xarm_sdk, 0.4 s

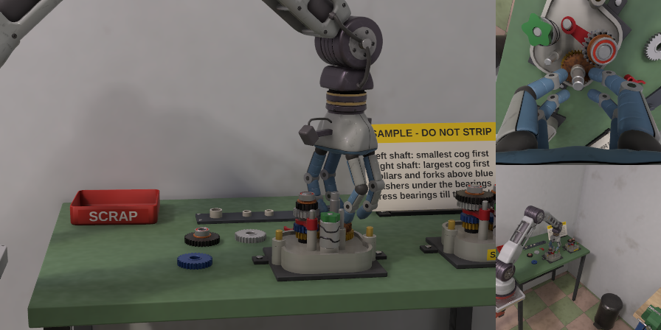R 893 194 76, 0 0 -100, -57 82 0, 29, tips 18 -22 147, 18 23 146, -18 22 146, -18 -22 147. Camera 581 -983 406, 14 97 -21, 99 -14 0
arm.set_servo_cartesian([893.1, 194.1, 76.5, 179.8, 0.0, -145.3])
arm.set_gripper_position(196)
arm.move_thumb(18.0, -22.4, 146.8)
arm.move_index(18.4, 22.7, 146.2)
arm.move_middle(-18.4, 22.2, 146.5)
arm.move_ring(-18.4, -22.2, 146.7)

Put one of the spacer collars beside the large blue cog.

arm.set_servo_cartesian([893.1, 194.1, 72.5, 179.8, 0.1, -145.3])
arm.set_gripper_position(154)
arm.move_thumb(18.0, -17.4, 146.8)
arm.move_index(18.4, 18.7, 146.2)
arm.move_middle(-18.4, 17.2, 146.5)
arm.move_ring(-18.4, -17.2, 146.7)
